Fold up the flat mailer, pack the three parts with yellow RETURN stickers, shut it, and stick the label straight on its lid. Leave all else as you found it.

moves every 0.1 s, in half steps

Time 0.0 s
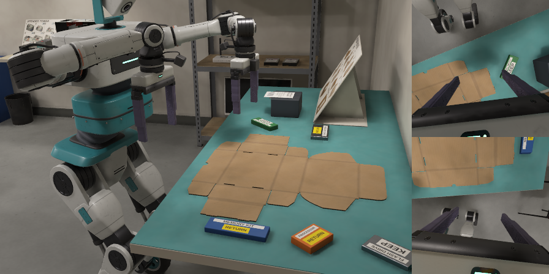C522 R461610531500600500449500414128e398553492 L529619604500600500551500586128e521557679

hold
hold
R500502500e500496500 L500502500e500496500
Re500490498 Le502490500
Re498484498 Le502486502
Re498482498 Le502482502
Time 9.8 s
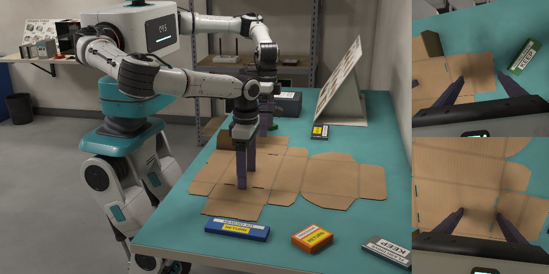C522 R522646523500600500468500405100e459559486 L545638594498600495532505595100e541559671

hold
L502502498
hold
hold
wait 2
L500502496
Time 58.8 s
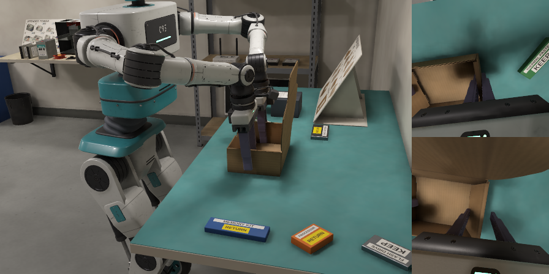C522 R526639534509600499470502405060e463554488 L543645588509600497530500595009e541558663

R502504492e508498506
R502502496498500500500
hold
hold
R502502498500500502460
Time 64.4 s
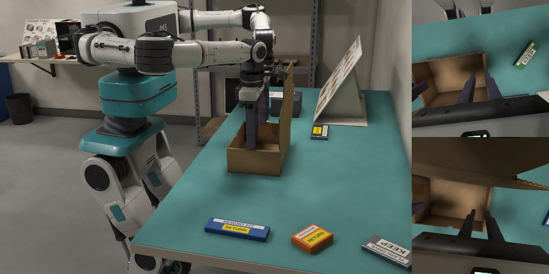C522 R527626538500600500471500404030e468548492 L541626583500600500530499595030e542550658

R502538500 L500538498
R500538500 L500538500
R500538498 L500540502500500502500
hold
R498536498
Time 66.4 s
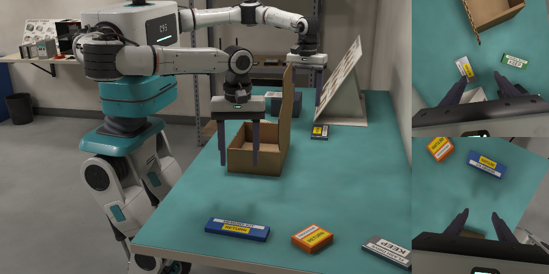C522 R515622500500600500401500512069e443546478 L581621612499600500414499552082e541547675

R493502436500562500500e484502494 L585522448502456498500
R497502436498562500500e488502496 L561516451500470496500
R496504432498568500500 L529508473
R497502434500574500500 L508502492
R495502438500576500500
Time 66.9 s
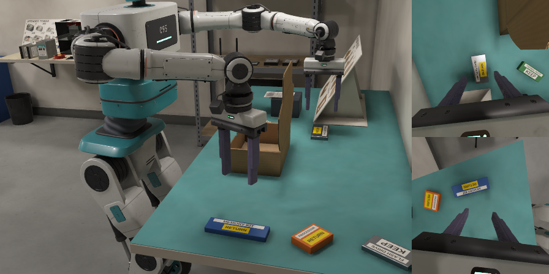C522 R513622480500600501433500574069e439547477 L594624604500600500405500530082e542551657

R495504444498576500500
R495506448498576500500 L502500498500500500500
R493504452500578500500
R493504454500578500500
R493502454498576500500 L498502498
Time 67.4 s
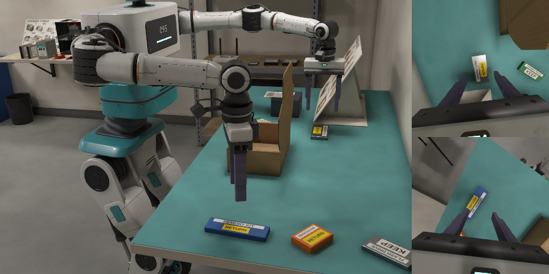C522 R512623466500600500501500600069e438548476 L594624604500600500405500530082e542551657

R493502456498576500500e500496500
R495502464500562500500e504496500
R500502482500530500500e502496502
R500504496498508500500
hold
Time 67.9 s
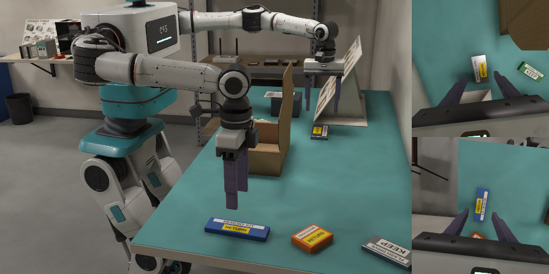C522 R511624460500600500536500593069e438547476 L594624604500600500405500530082e542551657

hold
hold
hold
R498500502 L498500502
R496500502 L498498502
hold
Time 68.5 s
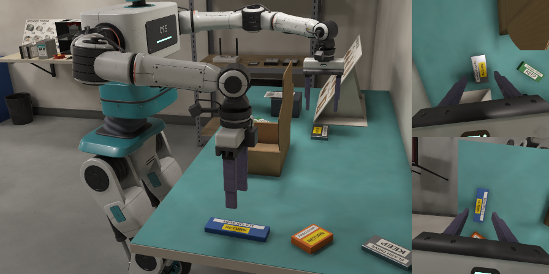C522 R511624460500600500536500593069e438547476 L594624604500600500405500530082e542551657

hold
L500500500
R500502500 L500502500
R498528502 L500530502
R498564504 L502564504
R498584502 L502584504
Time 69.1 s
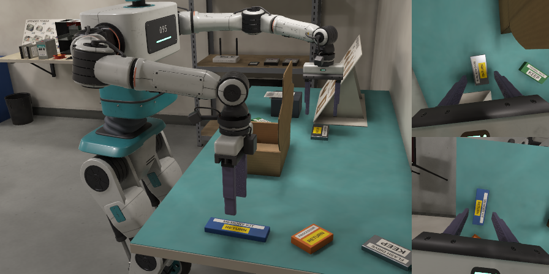C522 R510628461500600500536500593069e438550476 L594628604500600500405500530082e542554657

R500584500 L502584502
R500566502 L502566502
R500542502 L500544500
R500520500 L500522500
hold
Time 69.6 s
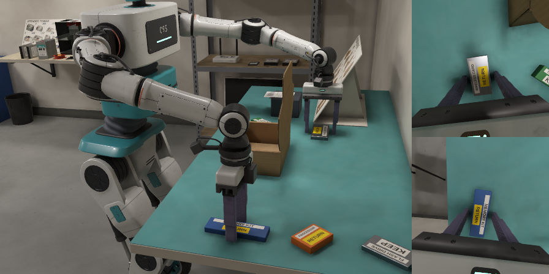C522 R510645461500600500536500593069e440556477 L594646605500600500405500530082e541562655

R500500500
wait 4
L500498500
hold
hold
hold
R500498500500500500472 L500500500500500500472
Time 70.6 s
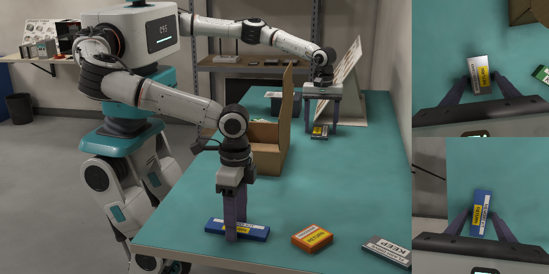C522 R510646461500600500536500593069e440556477 L594645605500600500405500530082e541562655

hold
hold
hold
hold
hold
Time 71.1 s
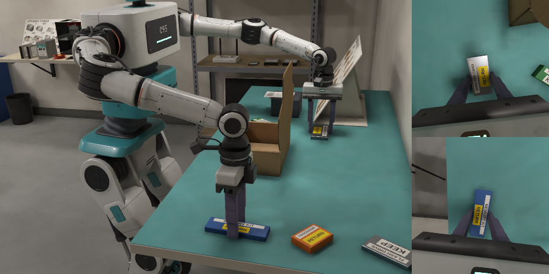C522 R510645461500600500536500593045e440555477 L594645605500600500405500530058e541562655

R500496500500500500496 L500496500
R500482500 L500482500500500500496
R502458508500498500500 L494458504
R505424530500490500500 L476426511
R507412560500480500500 L454416519
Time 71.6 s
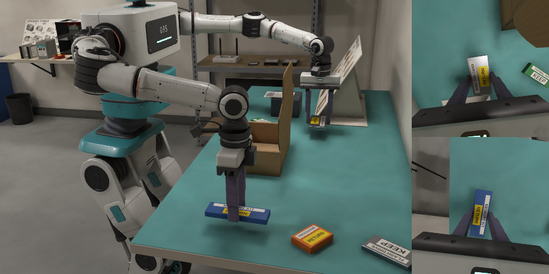C522 R511634465500600499531500595045e438552476 L591634606501600500405501530058e542557660

R512434592500472500500 L425438532
R514462612502466502500e510480504 L405464540
R517472624502462502500e524482507 L395472544
R519472630502458500500e534482511 L391466544
R521476632502448500500e546484517 L391458540
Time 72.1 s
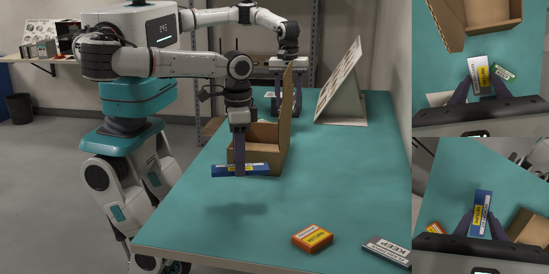C522 R514624494500600499500501600045e442546477 L567624616501600500405501530058e538548685

R523480630502436500500 L393448532
R525486619500428500500 L393446526
R528488609500422500500 L390446522e481472536
R528492603502420500500 L388448520e483470528
R530492605502422500500 L400452516
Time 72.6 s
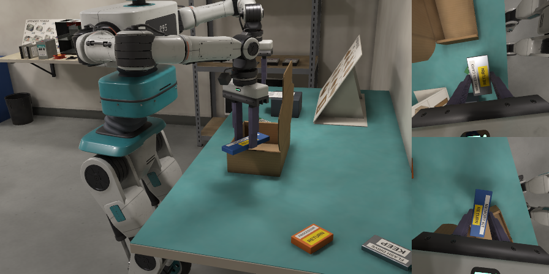C522 R522620526500600499436500577045e459543486 L538610623501600500405501530058e532541698

R537494613502426500500 L440472509
R543496621500434500500
R547498625500448500500
R543496613502464500500
R525496565502482498500
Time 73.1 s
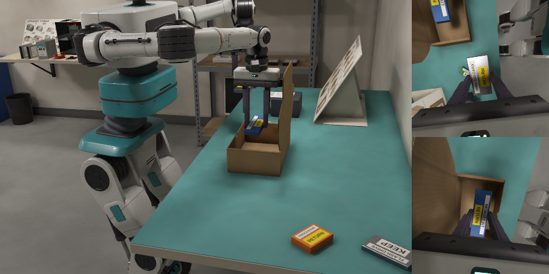C522 R533618560499600500405499530045e480544505 L531606624500600500405500530058e532540699

R508498518
R500500498
hold
L500500502500498500500
hold
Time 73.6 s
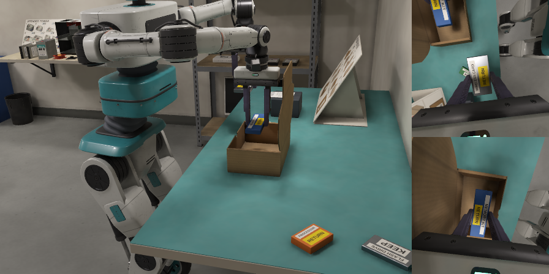C522 R533618561500600500404500530045e481544507 L530606624500600500404500529058e532540699

R500528498
R498570498
R496600500e506544504 L500500498
R498604500e504546506
R500582500
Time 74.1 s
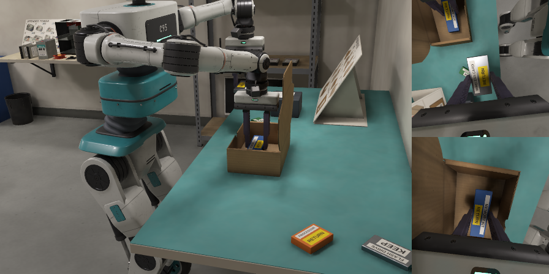C522 R533640560500600500404500530045e482553508 L530606624500600500404500529058e532540699

R500552500
R500524500
R500508500
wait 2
R500500500500500500517
hold
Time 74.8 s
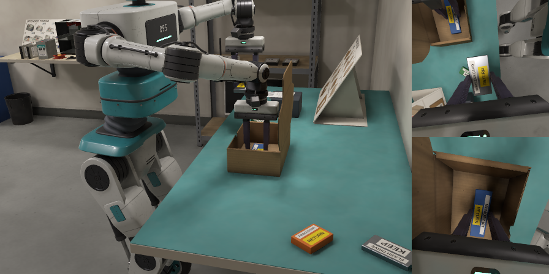C522 R533645560500600500405500530045e483557508 L530606624500600500404500529058e532540699

hold
hold
R500492500
R500464500
R496430498
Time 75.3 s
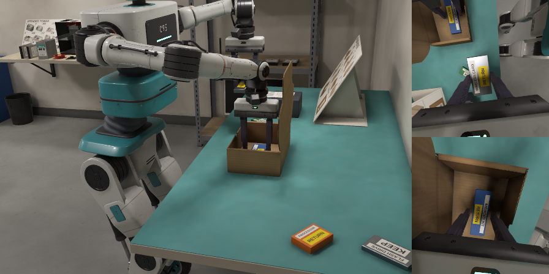C522 R533641560500600500404500530062e482555508 L530606624500600500404500529058e532540699

R484400494
R464394487
R423428474
R393466462 L500502488
R399482460 L501510446
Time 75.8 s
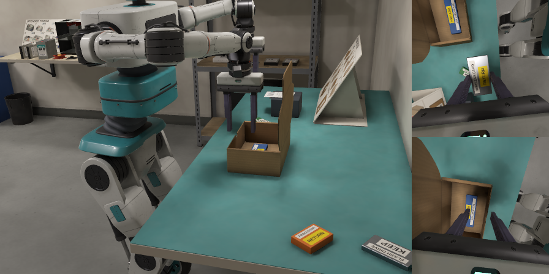C522 R518621555501600500404501530062e472544496 L530606623500600500404500529058e532540698

R423480454e437482449 L504518404
R444474421 L505522384
R454466389 L505522382
R455464377 L503522382e517506386
R457464375 L505522382e507506386
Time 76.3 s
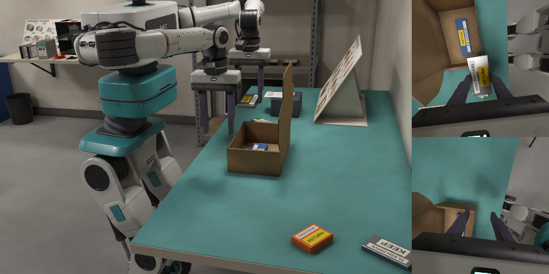C522 R503614535501600500405501530062e447541480 L531611597500600501404499529058e541541668

R457464375 L505522384e497506386
R461466387 L505522384
R477480435 L505522382
R494494480 L506520394
L505512438
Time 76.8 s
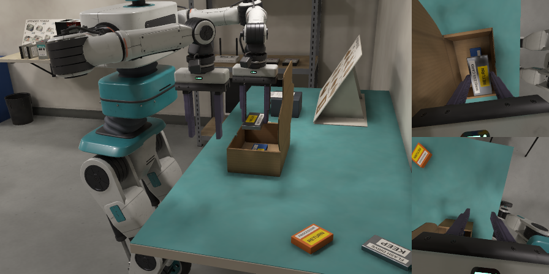C522 R494606510501600501404500530062e427542475 L533618563500600501404499529058e537544637

L502504480
hold
hold
L502500502500502500500
hold
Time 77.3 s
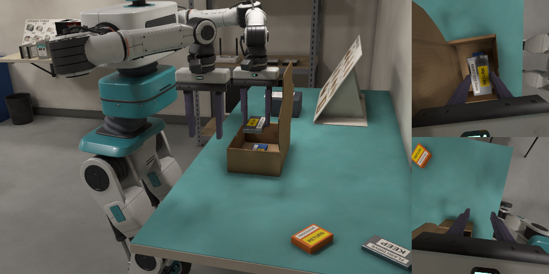C522 R494606510500600500405500530062e428542475 L533619560500600500404500530058e536545635

R500500500 L502522500500500500500
L502560500
L500584502
L500588502
L500572500
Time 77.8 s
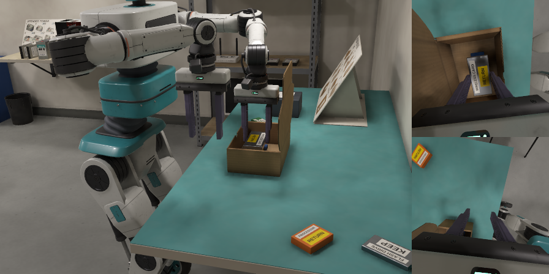C522 R494606510500600500404500530062e428542475 L533634561500600500404500530058e536553634

L500548500
L500524500
L500508500
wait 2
L500500500500500500517
hold
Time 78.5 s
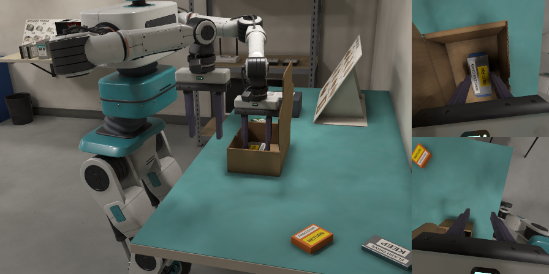C522 R494606510500600500405500530062e428542475 L533641561500600500404500530058e536557634

hold
hold
hold
hold
R498502488500504500500 L500492500
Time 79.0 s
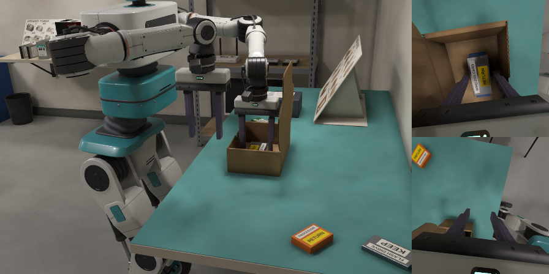C522 R494606509500600500405500530062e428542475 L533641561500600500404500530075e536557634

R485512444500518500500 L500464500
R472520401500532500500 L500432500
R465522381500538500500e432514498 L498414500
R465522379500540500500 L494414510
R467522381498540500500 L479426532
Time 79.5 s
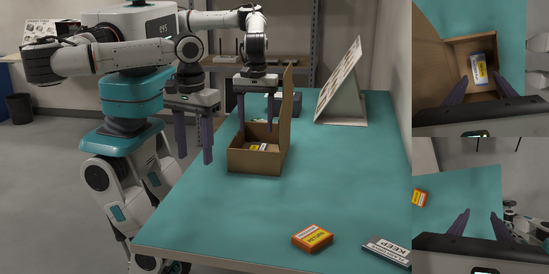C522 R487611482500600501419500558062e413546474 L532622562500600500404500530075e537548636

R465524381498538500500 L463442553
R465522381498538500500 L455454565
R465522381498538500500 L457462561
R467522381498540500500 L475478537
R467522379498540500500 L492494512
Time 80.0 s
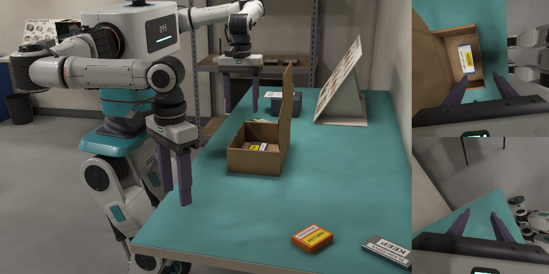C522 R477618449500600501445499584062e406549474 L523612575501600499405501530075e540540649

R467522379498538500500e518496500
R469522381498538500500
R471520383498538500500
R474520393498534500500
R485512434496520500500
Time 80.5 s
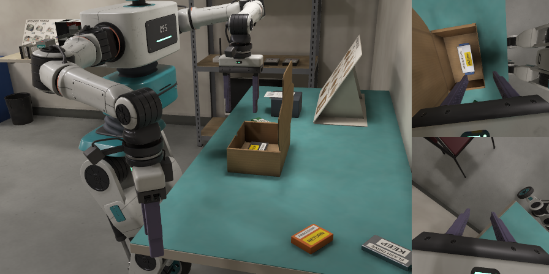C522 R468624419500600501476499597062e417550474 L523612575500600500404500530075e540540649

hold
hold
hold
R502500498500500500500
hold
